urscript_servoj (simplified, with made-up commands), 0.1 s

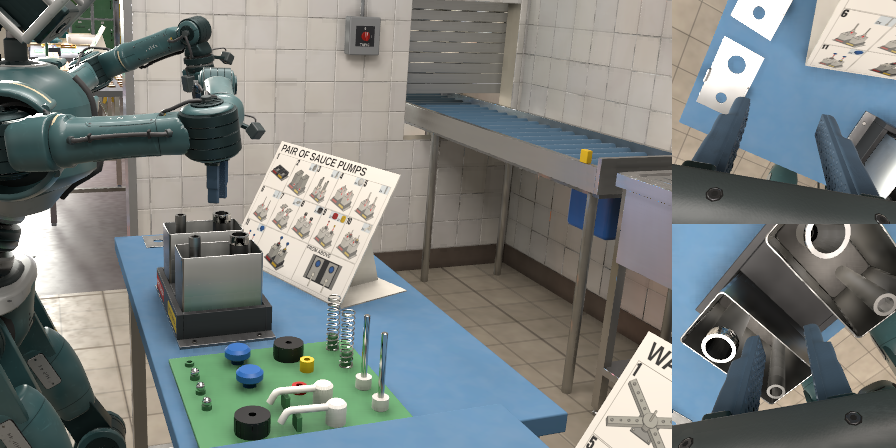R joints 96 14 -84 103 -83 96 -68, 375 13 240, 0 0 -100, -39 -92 -1, 32. L joints 129 84 -104 115 -83 105 -124, 370 410 317, 15 5 -99, 42 -91 2, 53. Torso joints 426. Base. Camera 318 -1485 623, 18 94 -28, 98 -18 4
right: servoj([1.6747, 0.2476, -1.4660, 1.8025, -1.4445, 1.6690, -1.1787])
right: rq_move(181)
left: servoj([2.2506, 1.4626, -1.8098, 2.0034, -1.4463, 1.8323, -2.1695])
left: rq_move(133)
set_torso([0.426])
set_base([0.000, 0.000, 0.0000])

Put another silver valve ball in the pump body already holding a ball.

right: servoj([1.6514, 0.4102, -1.4710, 1.9530, -1.4526, 1.6687, -1.1671])
set_base([0.000, 0.000, 0.0002])
